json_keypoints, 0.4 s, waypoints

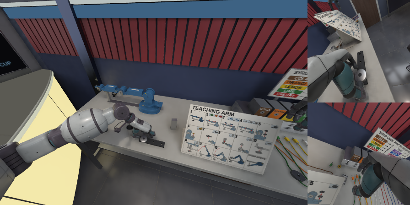R 539 -641 1112, -1 0 -100, 86 -50 -1, 54, tips 21 21 153, 30 95 154, 5 96 154. L 566 90 874, 0 0 -100, -6 100 0, 31, tips 24 -23 135, 24 -93 137, 9 -54 93. Base. Head 3 39. Camera 186 5 1482, 78 4 -63, 5 -100 0
{"right": {"points": [539.3, -641.2, 1231.7, 506.5, -622.1, 1112.0, 570.5, -659.5, 1111.5], "thumb": [21.1, 20.9, 153.0], "index": [29.5, 95.3, 154.1], "middle": [5.4, 95.5, 153.8]}, "left": {"points": [566.3, 89.8, 993.7, 564.8, 115.4, 873.7, 567.7, 64.7, 873.6], "thumb": [24.0, -22.6, 134.6], "index": [24.0, -93.5, 137.1], "middle": [8.8, -54.1, 92.9]}, "base": [0.0, 0.0, 0.000], "head": [0.053, 0.681]}

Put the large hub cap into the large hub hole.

{"right": {"points": [539.0, -641.2, 1231.5, 506.3, -622.3, 1111.7, 570.8, -659.7, 1111.3], "thumb": [21.2, 20.5, 153.1], "index": [30.4, 94.6, 154.1], "middle": [5.4, 95.4, 153.7]}, "left": {"points": [562.1, 89.5, 980.9, 560.8, 116.1, 861.0, 564.0, 64.2, 860.8], "thumb": [23.9, -22.8, 134.4], "index": [23.9, -93.9, 137.0], "middle": [8.8, -54.2, 92.4]}}
